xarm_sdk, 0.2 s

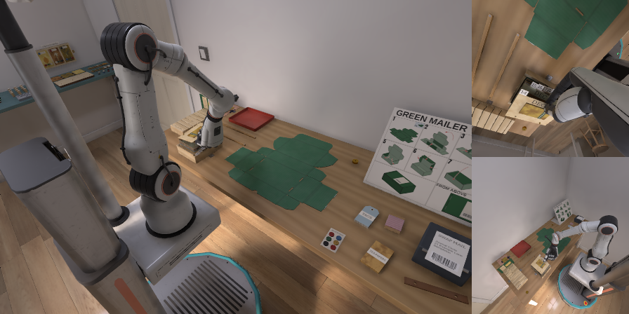R 435 255 118, 3 91 -41, -15 -40 -91, 0, tips 21 60 175, 23 77 178, 9 64 89, -14 61 79, -31 59 72. Base. Camera -174 -594 749, 55 58 -60, 67 -74 -10
arm.set_servo_cartesian([434.7, 255.1, 117.8, -114.2, 7.3, -5.1])
arm.set_gripper_position(0)
arm.move_thumb(21.1, 60.2, 175.2)
arm.move_index(23.2, 76.5, 177.7)
arm.move_middle(9.3, 64.3, 89.1)
arm.move_ring(-14.4, 61.0, 79.5)
arm.move_little(-31.2, 59.1, 72.2)
base.move(0.0, 0.0, 0.0)

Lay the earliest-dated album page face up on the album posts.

arm.set_servo_cartesian([434.2, 256.7, 118.2, -114.8, 8.6, -5.3])
arm.move_thumb(25.7, 86.1, 164.2)
arm.move_index(29.2, 46.3, 163.5)
arm.move_middle(9.2, 64.2, 88.8)
arm.move_ring(-14.6, 61.4, 79.0)
arm.move_little(-30.4, 58.7, 72.7)
